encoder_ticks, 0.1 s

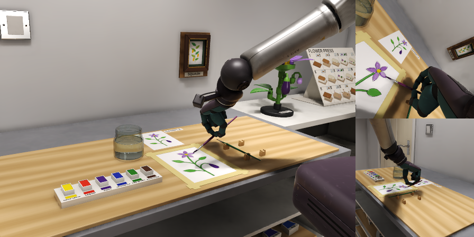R joints 20 56 61 111 67 -55 -101, 539 176 47, 11 -26 -96, 94 33 1, 0, tips 17 37 106, 19 53 109, 7 44 65, -10 42 58, -21 40 53. Torso joints 696. Base. Camera -306 469 359, 94 -20 -28, -19 -98 4
2271,2680,2745,3314,2814,1427,900,0,17,37,106,19,53,109,7,44,65,-10,42,58,-21,40,53,696,0,0,2048

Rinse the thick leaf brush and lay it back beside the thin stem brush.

2253,2684,2744,3305,2818,1418,904,1,18,40,105,20,49,106,6,44,65,-11,43,57,-20,40,54,696,0,0,2048
